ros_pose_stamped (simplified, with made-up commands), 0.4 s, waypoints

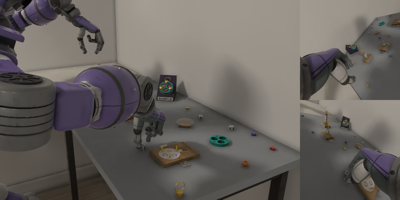R 433 -267 828, -8 16 -98, 89 45 0, 17, tips 15 24 124, 15 70 125, 6 43 74, -10 40 66. L 449 235 1002, 0 0 -100, -92 39 0, 31, tips 15 -24 124, 24 -70 125, 7 -70 126, -10 -40 66. Base. Camera 98 -922 1214, 45 83 -34, 88 -47 0
right_pose: {position: {x: 0.4330, y: -0.2671, z: 0.8284}, orientation: {x: -0.521, y: -0.849, z: -0.046, w: 0.077}}
right_gripper: {position: 0.0171}
right_thumb: {thumb_x: 0.0153, thumb_y: 0.0243, thumb_z: 0.1243}
right_index: {index_x: 0.0154, index_y: 0.0696, index_z: 0.1255}
right_middle: {middle_x: 0.0064, middle_y: 0.0432, middle_z: 0.0739}
right_ring: {ring_x: -0.0101, ring_y: 0.0404, ring_z: 0.0660}
left_pose: {position: {x: 0.4494, y: 0.2349, z: 1.0017}, orientation: {x: 0.551, y: -0.834, z: 0.001, w: 0.001}}
left_gripper: {position: 0.0309}
left_thumb: {thumb_x: 0.0147, thumb_y: -0.0240, thumb_z: 0.1243}
left_index: {index_x: 0.0235, index_y: -0.0697, index_z: 0.1252}
left_middle: {middle_x: 0.0065, middle_y: -0.0700, middle_z: 0.1257}
left_ring: {ring_x: -0.0099, ring_y: -0.0400, ring_z: 0.0657}
base: {forward: 0.0000, left: 0.0000, turn_left: 0.000}

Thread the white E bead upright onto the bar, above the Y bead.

right_pose: {position: {x: 0.4337, y: -0.2639, z: 0.8143}, orientation: {x: -0.521, y: -0.849, z: -0.046, w: 0.076}}
right_gripper: {position: 0.0087}
right_thumb: {thumb_x: 0.0153, thumb_y: 0.0295, thumb_z: 0.1243}
right_index: {index_x: 0.0155, index_y: 0.0624, index_z: 0.1255}
right_middle: {middle_x: 0.0063, middle_y: 0.0436, middle_z: 0.0738}
right_ring: {ring_x: -0.0101, ring_y: 0.0404, ring_z: 0.0661}
left_pose: {position: {x: 0.4495, y: 0.2349, z: 1.0017}, orientation: {x: 0.551, y: -0.834, z: 0.001, w: 0.001}}
left_thumb: {thumb_x: 0.0147, thumb_y: -0.0233, thumb_z: 0.1245}
left_index: {index_x: 0.0233, index_y: -0.0696, index_z: 0.1251}
left_middle: {middle_x: 0.0065, middle_y: -0.0701, middle_z: 0.1257}
left_ring: {ring_x: -0.0099, ring_y: -0.0400, ring_z: 0.0658}
